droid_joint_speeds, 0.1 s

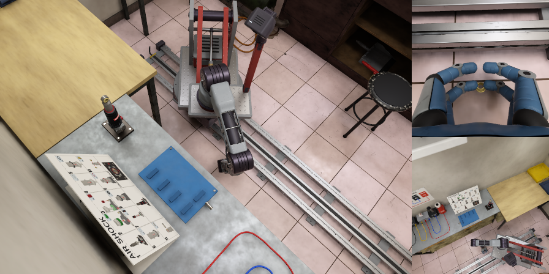R joints -18 100 103 -83 -33 49, 459 199 28, -42 43 -80, 71 71 1, 8, tips 18 -12 131, 18 12 130, -18 13 131, -18 -13 131. Torso joints 23. Base. Camera 1178 -112 1907, -43 5 -90, 0 100 6

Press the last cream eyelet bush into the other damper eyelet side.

[-0.28, -0.09, 0.22, 1.24, 0.17, -0.91, 0.93, 0.000, 0.000, 0.000, 0.000, 0.000, 0.000, 0.000, 0.000, 0.000, 0.000, 0.000, 0.000, 0.000, 0.000, 0.000, 0.00]
